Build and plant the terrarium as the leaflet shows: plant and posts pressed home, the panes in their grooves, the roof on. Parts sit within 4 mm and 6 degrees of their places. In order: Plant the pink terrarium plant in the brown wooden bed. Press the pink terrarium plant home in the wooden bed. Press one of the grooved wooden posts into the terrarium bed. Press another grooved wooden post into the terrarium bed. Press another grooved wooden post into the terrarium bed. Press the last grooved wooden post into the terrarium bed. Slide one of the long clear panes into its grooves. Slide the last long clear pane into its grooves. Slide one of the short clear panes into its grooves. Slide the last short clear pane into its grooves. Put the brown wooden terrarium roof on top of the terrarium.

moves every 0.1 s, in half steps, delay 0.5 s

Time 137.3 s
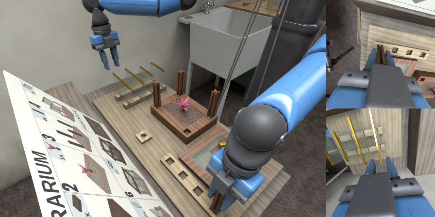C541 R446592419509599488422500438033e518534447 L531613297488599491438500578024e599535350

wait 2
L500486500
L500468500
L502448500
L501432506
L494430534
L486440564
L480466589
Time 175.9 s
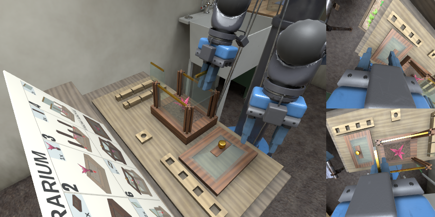C541 R529580365480597484438500578009e559545449 L555590319492598483410500543051e625546373

R500556502
R500558500
R500554500
R500540500
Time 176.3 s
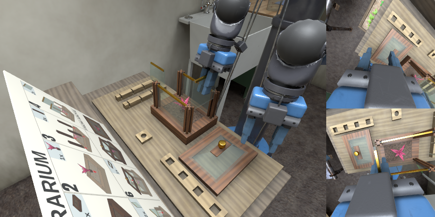C541 R529585365480597484438500578009e559546450 L555589319492598483410500543051e625546373

R500526500
R500518500
R500512502
hold
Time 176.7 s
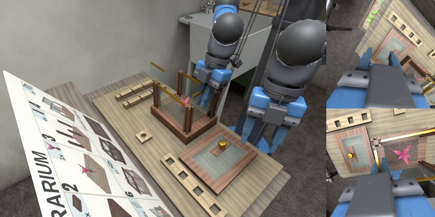C541 R529598365480597484438500579009e559546451 L555589319492598483410500543051e625546373

hold
hold
R500500500500500500524
hold
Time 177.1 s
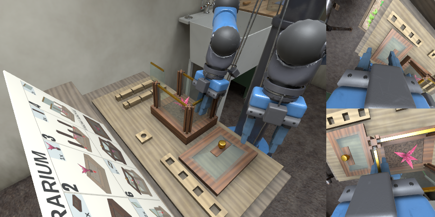C541 R529606365480597484438500579009e559546451 L555590319492598483410500543051e625546373

hold
hold
hold
hold
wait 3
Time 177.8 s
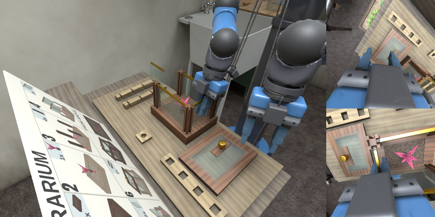C541 R529606365480597484438500579009e559546452 L555589319492598483410500543051e625546373

hold
R502484500
R502464500
R500436500
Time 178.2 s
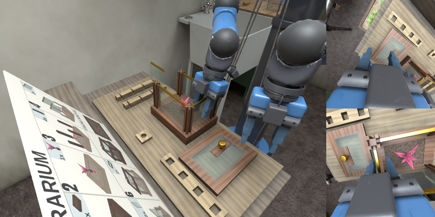C541 R529606365480597484438500579033e559546452 L555590319492598483410500543051e625546373

R498416502
R492414514502496500500
R485426527502490500500
R478456537500478500500
R476484543500468500500
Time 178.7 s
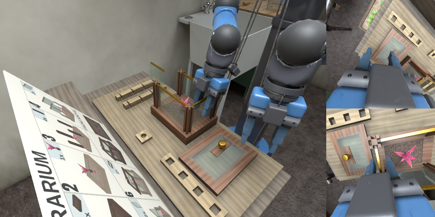C541 R529601365480597484438500578033e559546452 L555590319492598483410500543051e625546373

R473498550500464500500
R470504555500462502500
R470508557500462502500
R470510557502462500500
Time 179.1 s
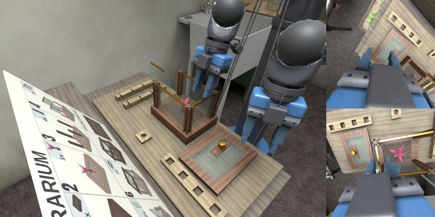C541 R527585368481597484435500576033e559546452 L555590319492598483410500543051e625546373

R468508557502462500500
R468508557500462502500
R468510559500462502500
R468508559500462500500
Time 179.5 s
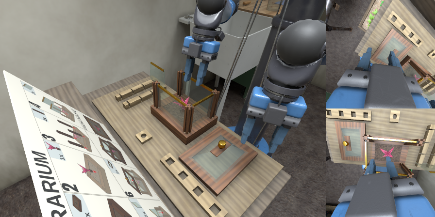C541 R521583378486597479417500556033e562546461 L555589319492598483410500543051e625546373

R470508559502462500500
R470510559502462502500
R468510559500462502500
R468508559500462502500
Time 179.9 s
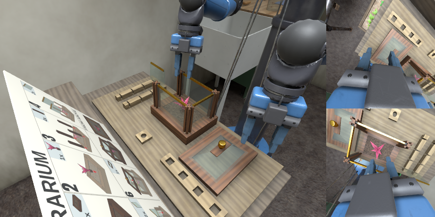C541 R515585391493597476405500530033e567545466 L555590319492598483410500543051e625546373

R468508559502462502500
R468508559502462500500
R468508559502462500500
R468510559502462500500
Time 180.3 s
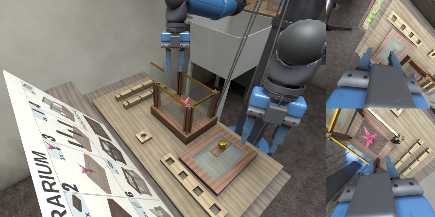C541 R508587404500597475400500502033e571545466 L555589319492598483410500543051e625546373

R472510556502462502500
R473510550500464502500
R478516543500468500500
R480520536502476500500
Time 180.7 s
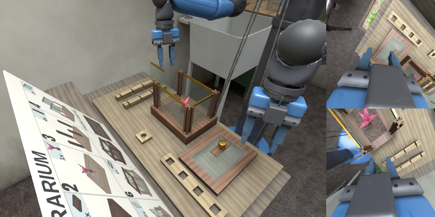C541 R501589417507597476404500473033e569546462 L555589319492598483410500543051e625546373

R487524527502486502500
R493526516
R497518507
hold
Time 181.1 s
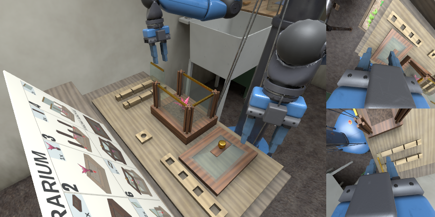C541 R494592430514597479417499445033e563546459 L555589319492598483410500543051e625546373

hold
R502508500
R502522498
R502542498
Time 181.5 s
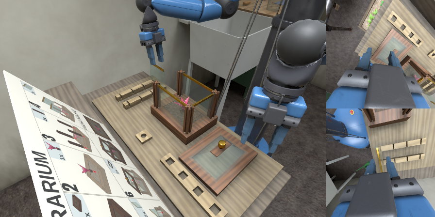C541 R491597435515597480422500437033e561546458 L555590319492598483410500543051e625546373

R502558498
R502558498
R502548498
R502536498
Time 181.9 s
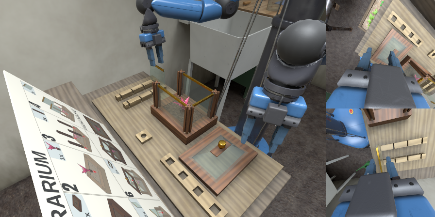C541 R491598435515597481422500437033e561546458 L555589319492598483410500543051e625546373

R500524500
R500512500
hold
hold
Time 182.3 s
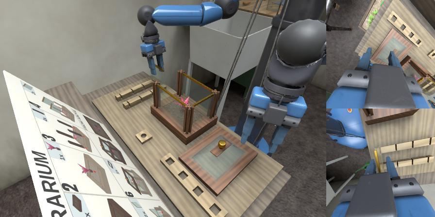C541 R492609434515597481422500437033e561546458 L555589319492598483410500543051e625546373

R500498500500500500467
hold
hold
hold
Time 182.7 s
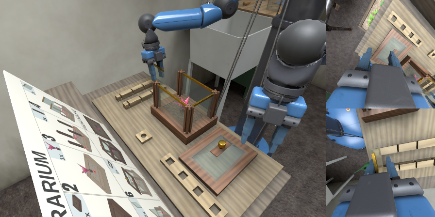C541 R492615434515597481422500437033e561546458 L555589319492598483410500543051e625546373

hold
hold
hold
hold
R500486500
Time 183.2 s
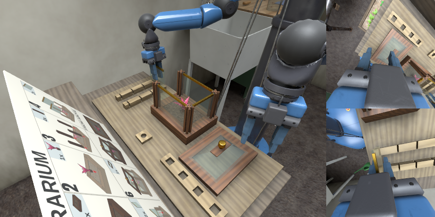C541 R492615434515597481422500437011e561546458 L555590319492598483410500543051e625546373

R500472500
R500458500500504500500
R500448500500510500500
R500440500498520502500
R498434498498528502500
R498430498498534502500
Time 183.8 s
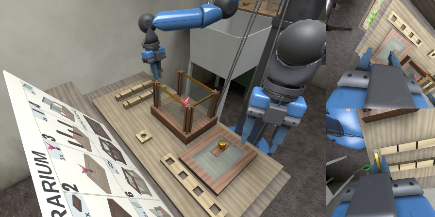C541 R492613434515597481422500438009e561546458 L555590319492598483410500543051e625546373

R498428498496536503500
R496428499497536505500
R498428498499534504500
R499432496498534502500
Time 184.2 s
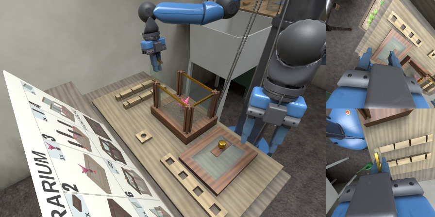C541 R491603434512597479417498444009e563546459 L555590319492598483410500543051e625546373

R500438490496536503500
R503452481498536500500
R507466474498536498500
R510480468499536496500
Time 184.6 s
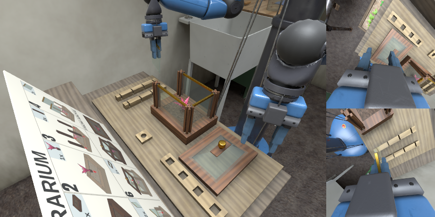C541 R491585434502597475404494471009e567546459 L555590319492598483410500543051e625546373

R513488463499534494500
R515494459499534494500
R516498454499536494500
R518500454499536494500
